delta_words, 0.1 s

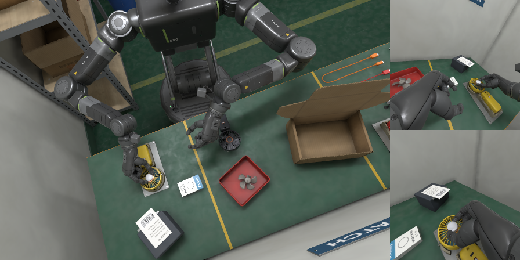R -288 937 138, 55 74 -37, -56 0 -83, 11, tips 17 28 124, 16 65 125, 6 45 63, -11 43 56, -22 42 50. L -115 856 259, -75 65 -13, -17 0 98, 21, tips 15 -22 124, 16 -72 126, 6 -44 74, -10 -40 66, -21 -39 59. Base. Camera 998, -11 94 32, 99 11 0

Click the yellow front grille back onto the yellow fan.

R up 3 tipaway 0 close 11t500518494i502483495r500500500l501500500 L right 0 open 1t500500500i500500500m500500500r500500500l500500500 B500500500
